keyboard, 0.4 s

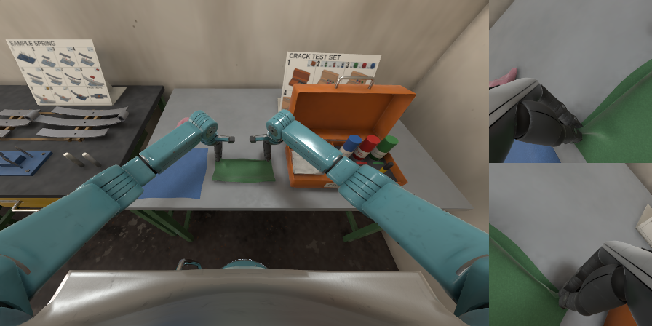R 96 553 425, 0 95 -31, 0 31 95, 0, tips 12 42 124, 18 50 125, 4 49 126. L -110 554 422, 0 95 -31, 0 -31 -95, 0, tips 14 -45 125, 20 -52 126, 4 -49 126. Base. Head 0 54. Camera 1398, 0 81 58, 100 0 0

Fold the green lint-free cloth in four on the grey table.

R> z17 thumb -3 -34 9 index 2 29 7 middle 0 21 3 L> z16 thumb -3 38 8 index 1 -30 6 middle -2 -22 5
